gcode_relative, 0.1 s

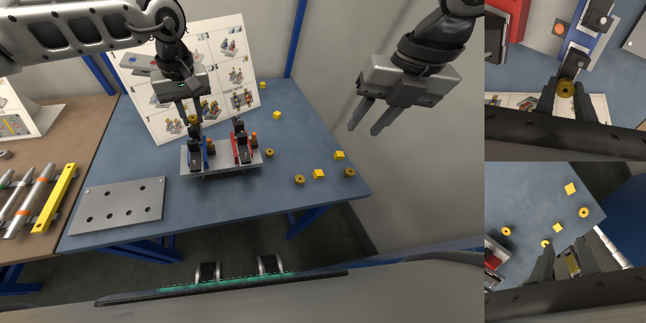R 345 -285 186, 0 1 -100, -41 -91 -1, 34. L 467 87 135, 1 0 -100, -24 97 0, 26. Base. Head -6 54. Camera 112 -7 423, 58 -6 -81, -10 -100 0

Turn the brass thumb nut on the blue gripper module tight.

T2 G91 G1 X0.0 Y0.0 Z0.0 A-0.1 B0.0 C-12.5 S0.0
